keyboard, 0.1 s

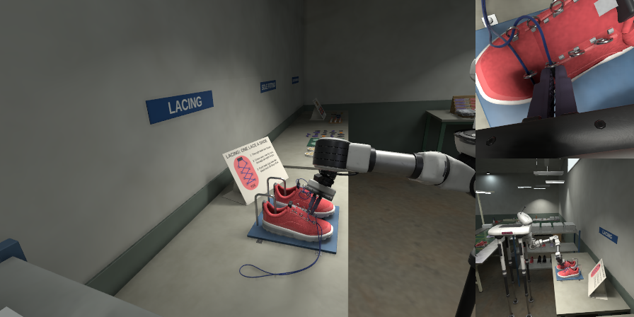R 255 545 871, -51 80 -31, -78 -28 55, 4. Base. Camera 639, -3 32 95, 100 9 0

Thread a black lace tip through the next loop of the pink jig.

> x4
